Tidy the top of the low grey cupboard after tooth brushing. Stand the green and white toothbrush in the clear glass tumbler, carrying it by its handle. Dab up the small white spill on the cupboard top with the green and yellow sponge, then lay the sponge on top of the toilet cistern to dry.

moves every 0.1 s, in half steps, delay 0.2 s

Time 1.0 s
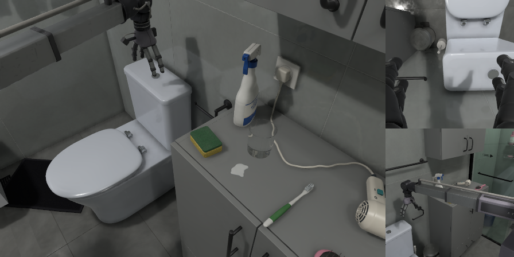C543 R454654510500600500438500579126t518426647i518574647m482574647r482426647e440593490

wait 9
R502500496500502500500
R519500474499514498500t500506500i500494500m500494500r500506500
R538500448499530498500t500512500i500489500m500489500r500511500
R555500420498546497500t500511500i500489500m500489500r500511500
R565500401497554495500t500509499i500489499m500489499r500510499
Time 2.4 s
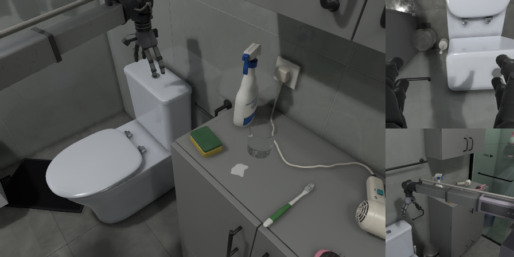C543 R456654506500600499443501582125t518429647i518570647m482570647r482430647e441593488

R568500395497556495500t500506500i500489500m500489500r500511500
R569500392496558493500t500505500i500489500m500489500r500511500
R567500389496558493500t500505500i500488500m500488500r500512500
R567498386496558490500t500507500i500489499m500489499r500511499
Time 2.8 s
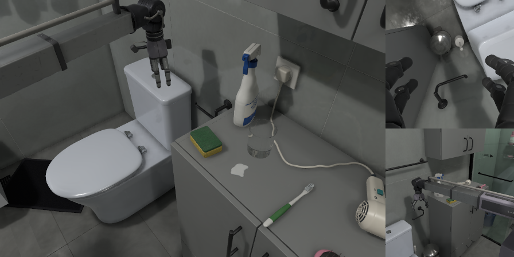C543 R470654486503600497479503598099t518442647i518556647m482556647r482444647e450593471

R563498386496558490500t500508500i500489494m500489494r500511494
R562498382496558490500t500508500i500488488m500488488r500512489
R558498382497558492500t500509498i500487485m500487485r500513485
R556498384497556492500t500509495i500489489m500489489r500511489
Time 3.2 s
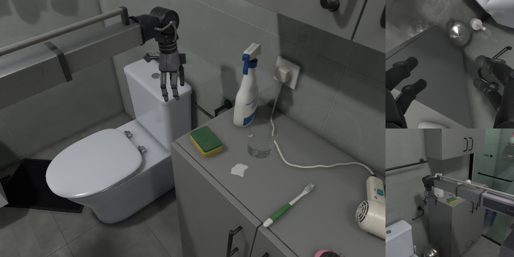C543 R484654462506599492523506597076t518450647i518542644m482542644r482458644e460593452

R553498383496558490500t500509492i500489495m500489495r500511494
R553498378496558490500t500509488i500492498m500492498r500508498
R550498381496558490500t500511488i500495499m500495499r500505499
R549498379499558491500t500510492i500497500m500497500r500503500
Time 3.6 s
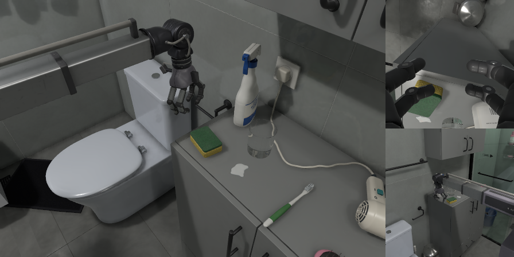C543 R496654437508599487561505579050t518461641i518527631m482527631r482472631e470593432

R548498382499558491500t500508496
R547498384499558491500t500498502i500499500m500499500r500501500
R548498389500558493500t500501499i500495498m500495498r500505498
R549500388502560492500t500503500i500499500m500499500r500501500
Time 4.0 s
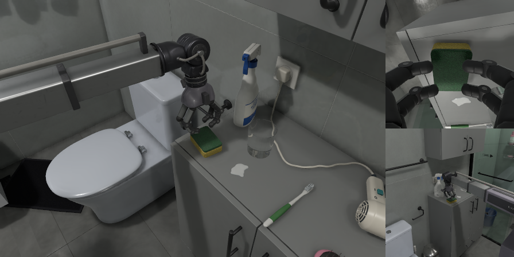C543 R507653411508598483588501547034t518473631i518523631m482523631r482476631e479593412

R550500392503560493500t500505498i500498499m500498499r500502499
R552500396503558493500t500504500i500502501m500502501r500498501
R557502404506558494500
R561502409506558494500
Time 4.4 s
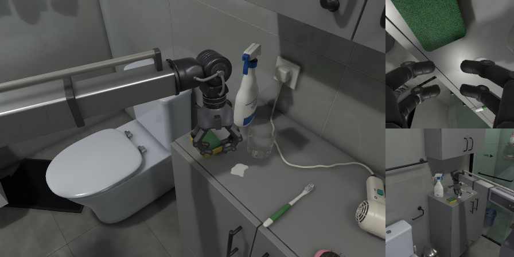C543 R517653388505598482600496504030t518475631i518521630m482521630r482479630e489593392

R569502411508558495500
R574502415510558496500
R580502425512556497500
R586502431512554497500
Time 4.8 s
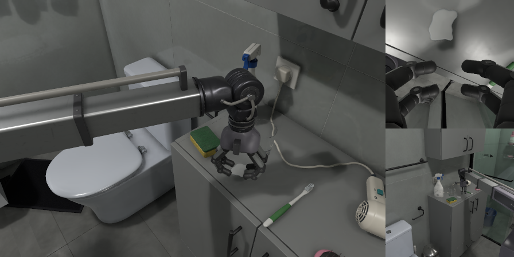C543 R531654369502599486592493463030t518477631i518523631m482523631r482477631e503593373

R583502440512548497500
R576502452512542497500
R565502464511532498500
R549502473509524499500
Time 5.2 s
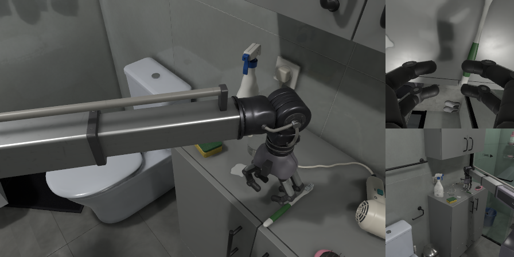C543 R548654355500600495572497431030t518477631i518523631m482523631r482477631e521593356

R529500486
hold
hold
hold
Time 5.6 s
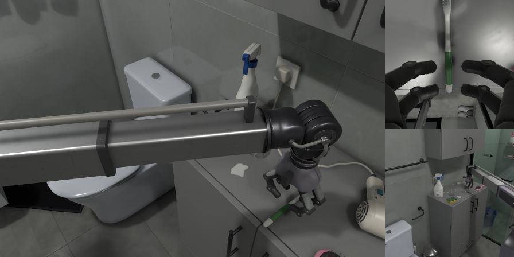C543 R557654351500600500561500421030t518477631i518523631m482523631r482477631e532593348

R500504500
R500518500500502500500e498518501
R500536500e500534500
R500548500500500500500e500544500
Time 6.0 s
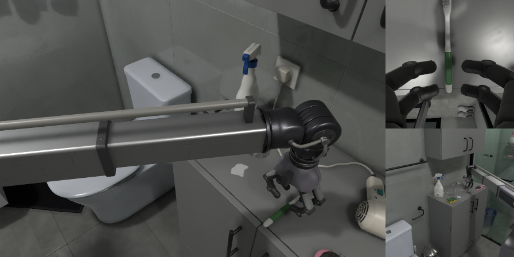C543 R557655351500600500561500421030t518477631i518523631m482523631r482477631e532593348

R500548500e500546500
R500540500e500540500
R500522500e500522500
hold
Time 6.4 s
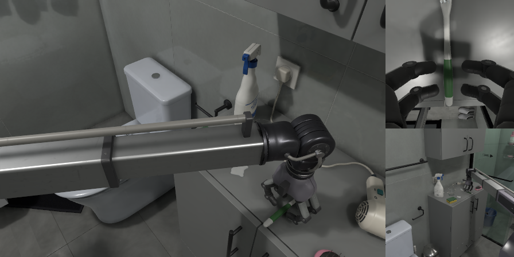C543 R557664351500600500561500421030t518477631i518523631m482523631r482477631e532602348

hold
hold
hold
hold
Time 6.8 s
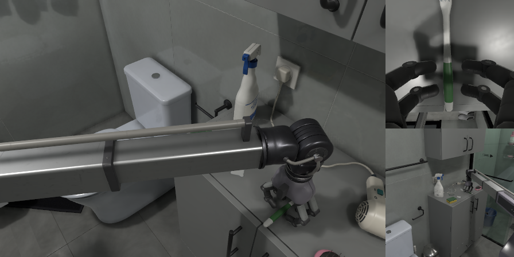C543 R557666351500600500561500421030t518477631i518523631m482523631r482477631e532605348

R500502500
R500504500
R500504500
R500506500
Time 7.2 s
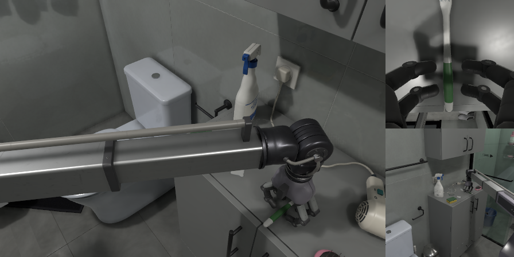C543 R557666351500600500561500421030t518477631i518523631m482523631r482477631e532605348

R500508500
R500510500
R500508500
R500508500
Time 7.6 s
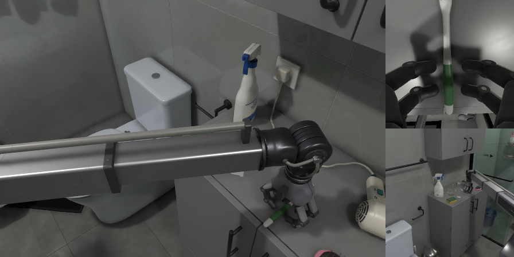C543 R557668351500600500561500421030t518477631i518523631m482523631r482477631e532606348

R500500500
hold
hold
hold
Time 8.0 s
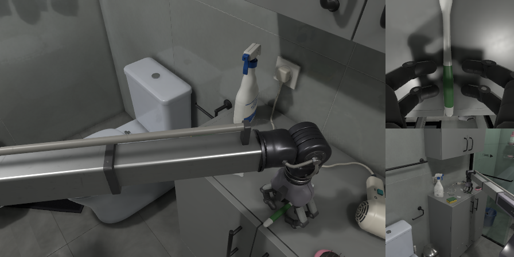C543 R557668351500600500561500421030t518477631i518523630m482523630r482477630e532607348

hold
Rt500502500i500499500m500499500r500501500
Rt500505500i500495500m500495500r500505500
Rt500505500
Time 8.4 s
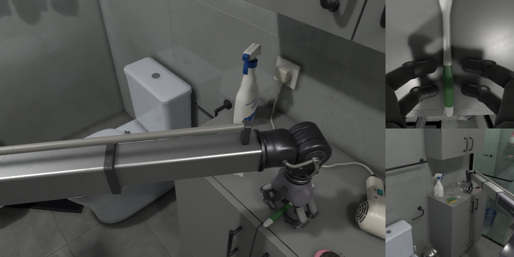C543 R557668351500600500561500421030t518477631i518523631m482523631r482477630e532607348

Rt500504500i500495500m500495500r500505500
Rt500503500i500495500m500495500r500505500
Ri500495500m500495500r500505500
Rt500502500i500495500m500495500r500505500
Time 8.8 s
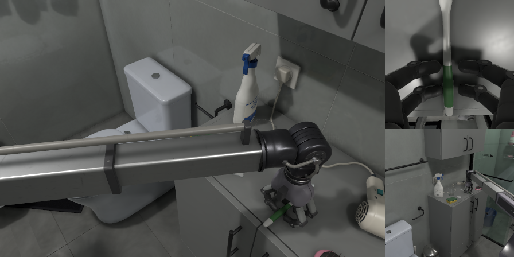C543 R557668351500600500561500421020t518482631i518518631m482518630r482482630e532607348

Rt500503500i500495500m500495500r500505500
Rt500504500i500495500m500499500r500500501
Rt500504500i500495500m500501500r500499500
Rt500504500i500499500
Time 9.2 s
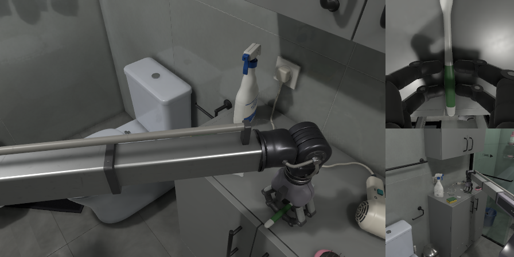C543 R557668351500600500561500421011t518485631i518512631m482514631r482486631e532607348

Rt500501499i500497498m500496498r500504498
Rt500503497i500494496m500491496r500509496
Rt500505496i500489494m500488494r500512494
hold
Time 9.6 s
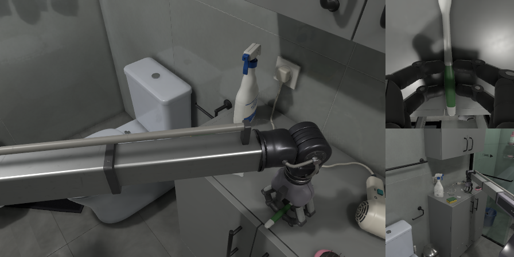C543 R557668351500600500561500421008t518487631i518511631m482514630r482486631e532607348

R500498500493500493500i500491495
R501498502482500483500
R504492502473502472500
R509480504468502461500m500491496
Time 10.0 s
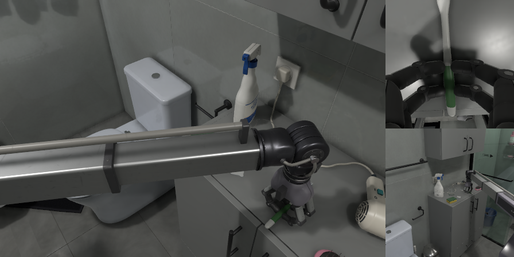C543 R557668351504600497561495421006t518487630i518509630m482512630r482487630e531607349

R515468505471500454500
R518456510474498448500
R519448519480496446500
R517440530488492444500
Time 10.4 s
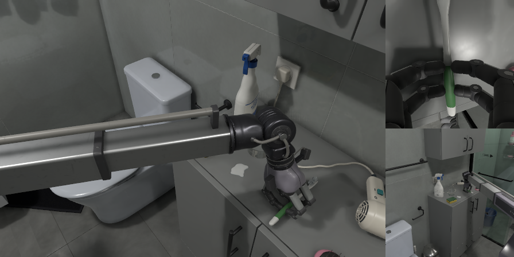C543 R560663351531592476554462425006t518488630i518509630m482512630r482487630e518607360

R512436542498488444500
R506430553505484445500
R499430565514480448500
R489432571524478452500
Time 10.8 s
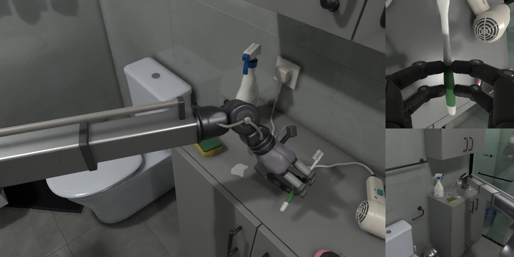C543 R565650358566571474538439430006t518488630i518509630m482512630r482487630e502607367

R481436574532478458500
R472440575538480464500
R470446569546484471500
R470450564552486477500
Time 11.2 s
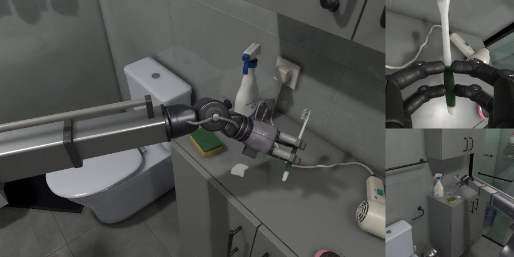C543 R562636374588547497529442424006t518488630i518509630m482512630r482487630e486607369

R469454560553488483500
R471460559555490489500
R476470556549492495500
R481478555542494499500
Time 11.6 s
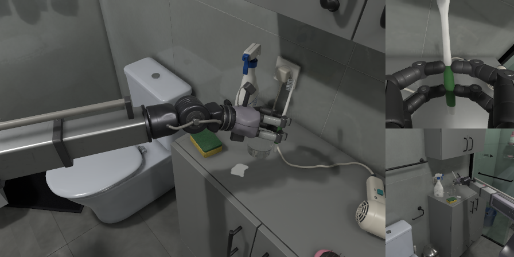C543 R556625388593530520529469409006t518488630i518509630m482512630r482487630e475607369

R484486553533496503500
R486492552524496504500
R491496534513498501500
R496498517
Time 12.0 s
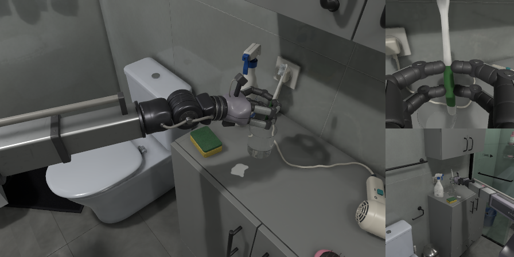C543 R552621400592523531532496405006t518488630i518509630m482512630r482487630e471607372

hold
hold
hold
hold
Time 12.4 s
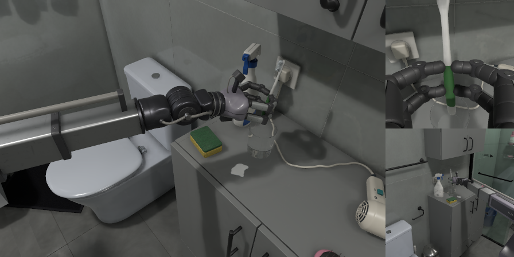C543 R551621403592522532533500406006t518488630i518509630m482512630r482487630e471607375

hold
hold
hold
R500502500
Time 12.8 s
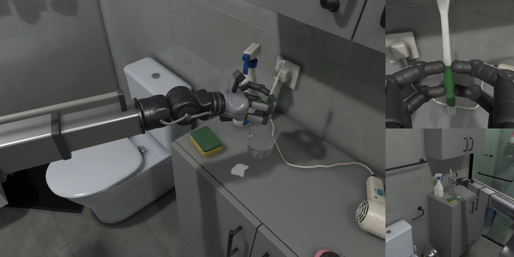C543 R551621403592523532533500406006t518488630i518509630m482512630r482487630e471607375

R500514500e501514497
R500530500e501530497
R500546500e502542499
R500552500e502544499
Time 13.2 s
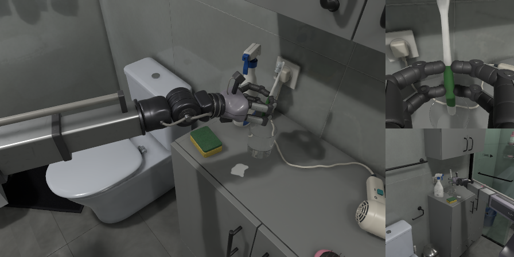C543 R551622403592522532533500406006t518488630i518509630m482512630r482487630e471608375

R500556500e502546499
R500548500e502546499
R500536500e499540498
R500518500
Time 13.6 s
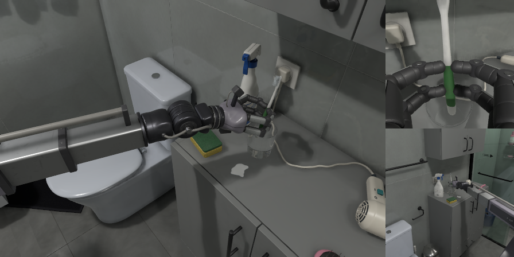C543 R551633403592523532533500406006t518488630i518509630m482512630r482487630e471617375

hold
hold
hold
R500500500
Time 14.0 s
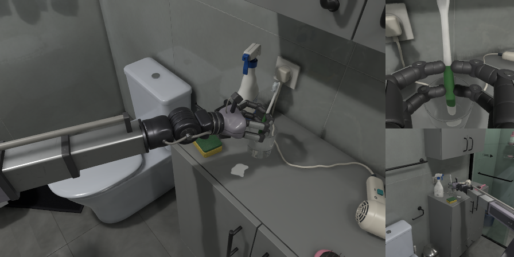C543 R551636403592523532533500406006t518488630i518509630m482512630r482487630e471622375

Ri500492496m500505503r500496501
Rm500503500r500497499
Rm500505503r500495503
Rm500506503r500494503
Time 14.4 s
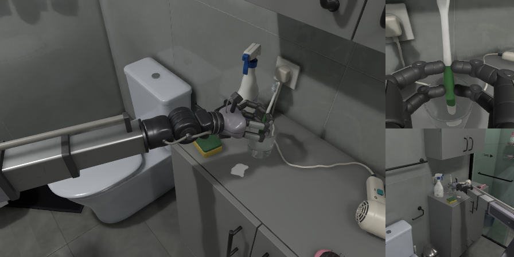C543 R551636403592523532533500406006t518488630i518509630m482513631r482486630e471622375

Rm500506503
Rt500505496m500506502r500494502
Rm500506502r500494502
Rm500506502r500494502
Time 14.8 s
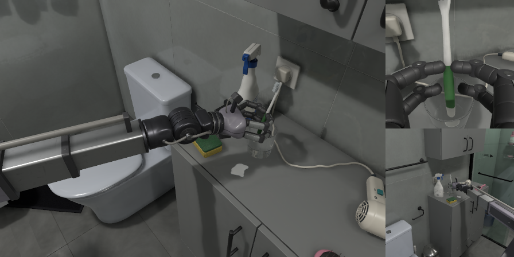C543 R551636403592523532533500406006t518488630i518509630m482519634r482480633e471622375

Rt500505497m500506502r500494502
Rm500506502r500494502
Rm500506502r500494502
Rm500506502r500494502
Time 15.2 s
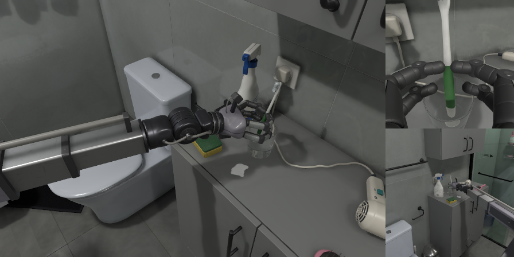C543 R551636403592523532533500406006t518487630i518509630m482526636r482473635e471622375

hold
Rm500497501r500503501
Rm500504501r500497501
Rm500501501r500499501
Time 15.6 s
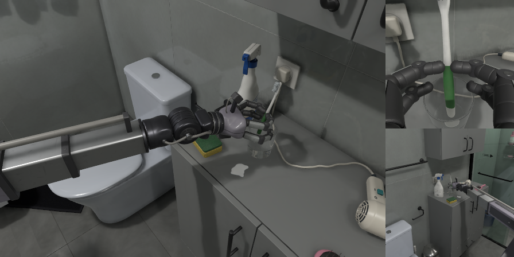C543 R551636403592523532533500406006t518487630i518509630m482532638r482467638e471622375

Rm500507501r500493501
Rm500507501r500493501
hold
Rm500507501r500493501
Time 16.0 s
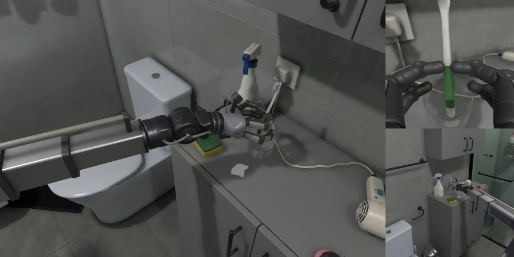C543 R551636403592523532533500406006t518487630i518509630m482535639r482465639e471622375

Rm500507500r500493500
Rm500507500r500493500
Rm500507500r500493500
Rm500507500r500493500
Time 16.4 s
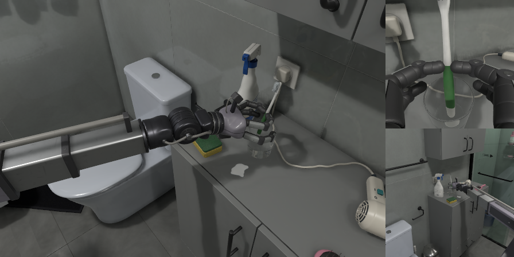C543 R551636403592523532533500406006t518487630i518509630m482543640r482457640e471622375

hold
hold
Rm500498502r500502502
hold
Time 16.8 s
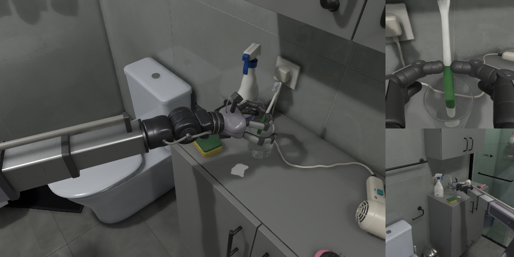C543 R551636403592523532533500406006t518487630i518509630m482550640r482450640e471622375

Rm500499501
Rm500507499r500493499
Rm500507499r500493499
Rm500507499
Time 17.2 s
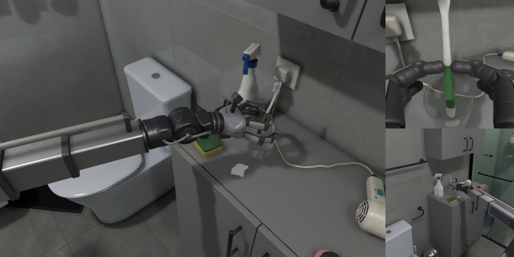C543 R551636403592523532533500406006t518487630i518509630m482549642r482452641e471622375

Rm500507499r500493499
Rm500507499r500494499
Rr500494499
Rm500504500r500496500
